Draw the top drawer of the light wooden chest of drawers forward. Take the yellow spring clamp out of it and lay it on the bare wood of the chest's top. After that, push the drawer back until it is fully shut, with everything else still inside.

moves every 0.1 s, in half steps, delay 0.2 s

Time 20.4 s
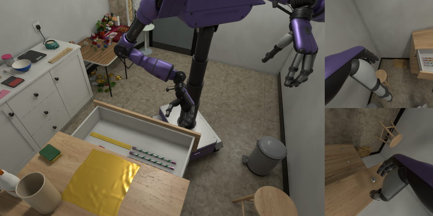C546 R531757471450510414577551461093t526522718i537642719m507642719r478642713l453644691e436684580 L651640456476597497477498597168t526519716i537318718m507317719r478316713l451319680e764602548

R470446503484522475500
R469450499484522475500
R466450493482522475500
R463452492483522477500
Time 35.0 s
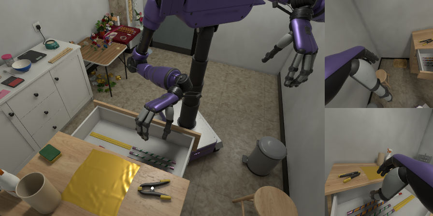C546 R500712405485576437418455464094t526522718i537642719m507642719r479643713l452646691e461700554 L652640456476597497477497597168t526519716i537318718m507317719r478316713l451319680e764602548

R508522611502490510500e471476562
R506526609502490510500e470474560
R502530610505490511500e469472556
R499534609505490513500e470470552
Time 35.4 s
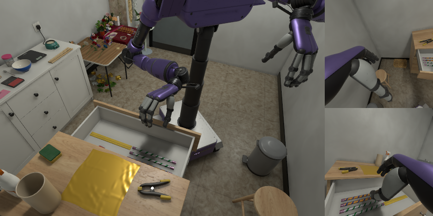C546 R502715429484575435426448458094t526522718i537642719m507642719r478643713l452646691e451693574 L651640456476597497477497597168t526519716i537318718m507317719r478316713l451319680e764602548

R499540607505490513500e472468547
R499546605507490513500e474468541
R498552601509488512500e475470534
R495556597509488512500e476472530
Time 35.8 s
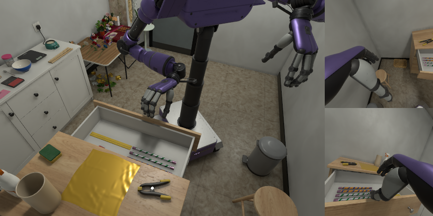C546 R503722451481574435435441452094t526522718i537642719m507642719r478643713l452646691e441683589 L651640456476597497477497597168t526519716i537318718m507317719r478316713l451319680e764602548

R494564593509488512500e480474523
R493570590509486512500e483478514
R491580580509486512500e487486505
R485588571509488514500e492494500
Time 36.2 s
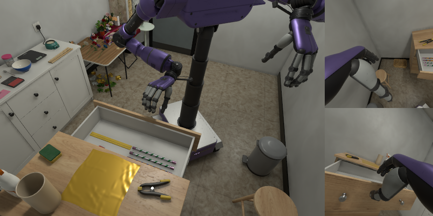C546 R502734472480574436446437444094t526522718i537642719m507642719r479643713l452646691e433673599 L651640456476597497477497597168t526519716i537318718m507317719r478316713l451319680e764602548

R480594560511488514500e494500491
R477600546513486513500
R471604527513486512500
R467600507511488512500
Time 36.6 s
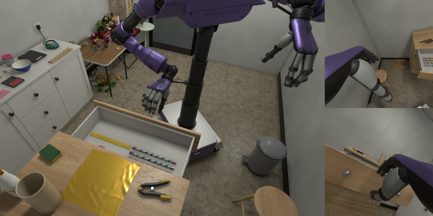C546 R499752486478574437460434437094t526522718i537642719m507642719r478643713l452646691e429669601 L651640456476597497477498597168t526519716i537318718m507317719r478316713l451319680e764602548

R468580485510492510500
R472554467510494506500
R477524460
R480506464508500500500
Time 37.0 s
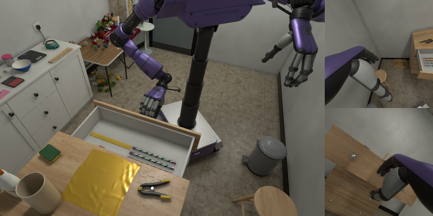C546 R493772485477574437471433432094t526522718i537642719m507642719r478643713l452646691e428671596 L651640456476597497477498597168t526519716i537318718m507317719r478316713l451319680e764602548

R484496463
R482496455e493510461
R470502431m500507501
R461504408m500511502
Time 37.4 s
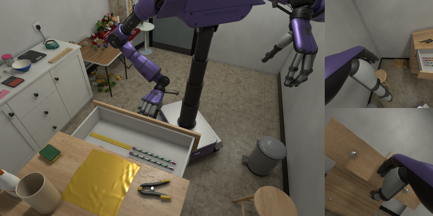C546 R490773478477576439472435430090t526522718i537642719m507634718r478643713l452646691e426671591 L652640457476597497477498597168t526519716i537318718m507317719r478316713l451319680e764602548

R456502395m500513502
R456500393m500513502
R456498395m500513502
R456496395m499512502e481506424
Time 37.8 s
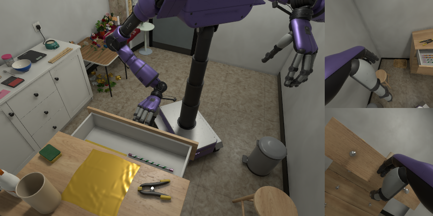C546 R483774460476575438472434430091t526522718i537642719m507637719r479643713l452646691e423673583 L651640456476597497477498597168t526519716i537318718m507317719r478316713l451319680e764602548

R456496393m499512501e483506422
R456496393m499512501e489506423
R456496393e492506426
R456494395m500512501e494506426
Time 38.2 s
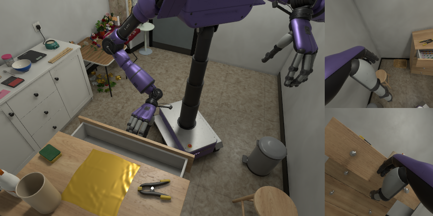C546 R475774439476576439472435430092t526522718i537642719m507640719r479643713l452646691e420673571 L651640456476597497477498597168t526519716i537318718m507317719r478316713l451319680e764602548

R456494395
R457494399
R462492410m499512501
R469492427m499512501
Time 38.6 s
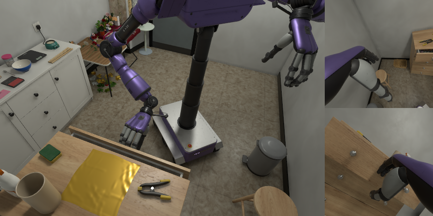C546 R467774417476576439472435429093t526522718i537642719m507640719r479643713l452646691e418674559 L651640456476597496477498597168t526519716i537318718m507317719r478316713l451319680e764602548

R476492446
R481492459e505504456
R482494465
R483494469m500512500
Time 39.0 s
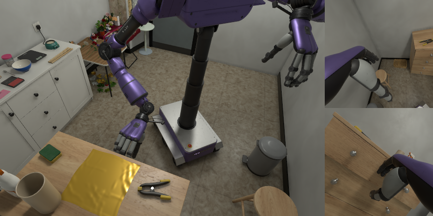C546 R461774404477576440472435429093t526522718i537642719m507642720r478643713l452646691e418674551 L651640456476597497477498597168t526519716i537318718m507317719r478316713l451319680e764602548

R487494476
hold
hold
Rm499515501
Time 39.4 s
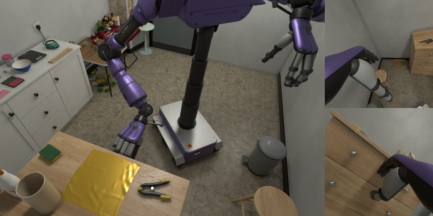C546 R460774400476576439472435430092t526522718i537642719m507639719r478643713l452646691e418674548 L652640457476597497477498597168t526519716i537318718m507317719r478316713l451319680e764602548

Rm499516501
hold
Rm499517501
Rm499518502
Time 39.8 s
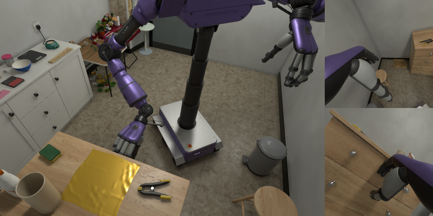C546 R460774400476575439472434430092t526522718i537642719m507639719r478643713l452646691e418674548 L652640456476597497477498597168t526519716i537318718m507317719r478316713l451319680e764602548

hold
Rm499518502
Rm500518501
hold
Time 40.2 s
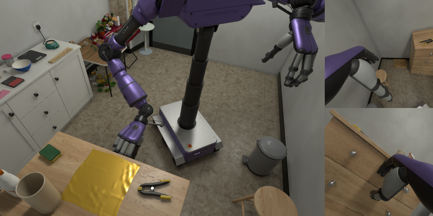C546 R460774400476575439472434430092t526522718i537642719m507640719r479643713l452646691e418674548 L651640456476597497477498597168t526519716i537318718m507317719r478316713l451319680e764602548

R492494490m499519501
R496492501m499519501
R503488516
R513484540
R522482563m500507500
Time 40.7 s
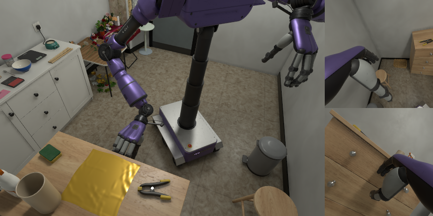C546 R460773401476575439472434430096t526522718i537642719m507647720r478643713l452646691e418674548 L651640456476597497477498597168t526519716i537318718m507317719r478316713l451319680e764602548

R528486580m500490499e500498527
R527486578m501485499e504502526
R522490563m501487499e506506519
R514494544
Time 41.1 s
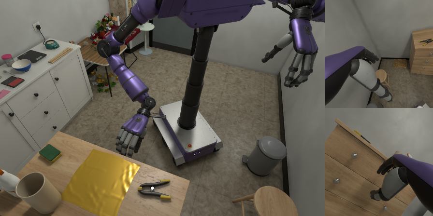C546 R465770414477577440472436429098t526522718i537642719m506651720r478643713l452646691e415671555 L651640456476597497477497597168t526519716i537318718m507317719r478316713l451319680e764602548

R508498525m500498500
R503500512
hold
hold
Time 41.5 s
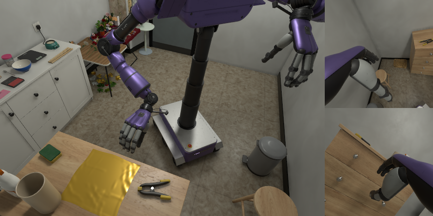C546 R468769422477576440472435429094t526522718i537642719m507642719r478643713l452646691e415670560 L651640456476597497477497597168t526519716i537318718m507317719r478316713l451319680e764602548

hold
hold
hold
hold
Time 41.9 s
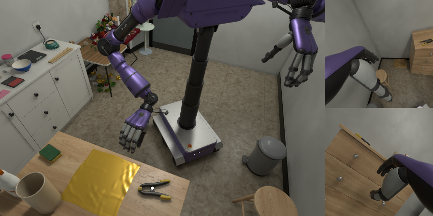C546 R468769422477577440472436429094t526522718i537642719m507642719r478643713l452646691e415670560 L651640456476597497477498597168t526519716i537318718m507317719r478316713l451319680e764602548

R498498502
hold
hold
hold
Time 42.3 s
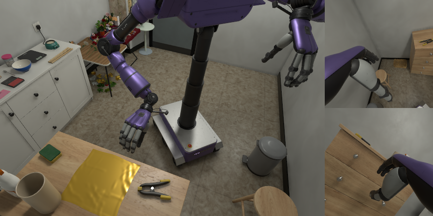C546 R468769422477577440472436429094t526522718i537642719m507642719r478643713l452646691e415670560 L651640456476597497477498597168t526519716i537318718m507317719r478316713l451319680e764602548

done
